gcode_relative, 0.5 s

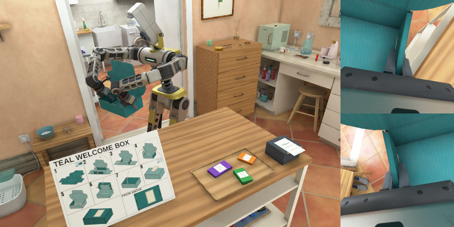R 420 -100 128, -54 -4 -84, -7 100 0, 9. L 409 135 127, -53 -4 -84, -8 100 0, 9. Base. Camera 1187 1198 800, -62 -61 -49, -67 74 -6

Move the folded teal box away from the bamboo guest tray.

T1 G91 G1 X0.0 Y-0.4 Z0.0 A0.0 B0.0 C0.0 S0.0
T2 G91 G1 X0.1 Y-0.4 Z0.9 A0.0 B0.0 C0.0 S0.0
M100 (base) -124.1 16.1 -15.0
